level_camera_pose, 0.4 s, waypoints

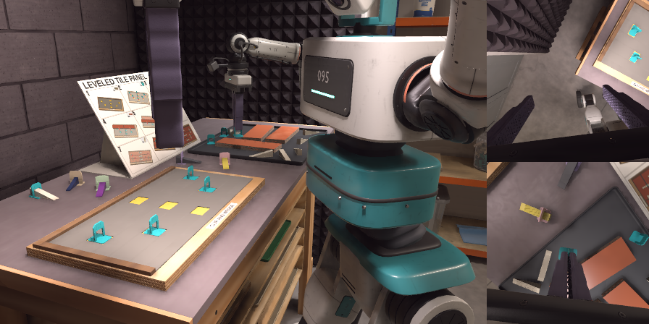R -19 276 1241, 0 100 0, -34 0 94, 3. L -85 84 410, 0 100 0, -24 0 97, 128. Base. Camera 1277, 0 31 95, 100 1 0
R495569560500600500466500594003 L479521353500600500476500597128 B500500500

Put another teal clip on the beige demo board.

R476569530500600500487500599000
